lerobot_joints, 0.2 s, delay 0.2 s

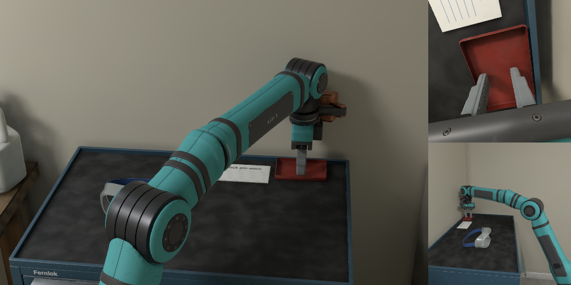R joints -63 26 62 0 91 63, 447 763 21, 0 0 -100, 0 100 0, 32. Camera 473 -690 905, -14 86 -49, 99 14 -3
{"j1.pos": -63.2, "j2.pos": 26.3, "j3.pos": 62.4, "j4.pos": -0.1, "j5.pos": 91.2, "j6.pos": 63.3, "grip.pos": 29}

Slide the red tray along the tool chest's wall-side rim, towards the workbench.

{"j1.pos": -63.1, "j2.pos": 26.1, "j3.pos": 63.3, "j4.pos": 0.1, "j5.pos": 90.1, "j6.pos": 63.1, "grip.pos": 57}
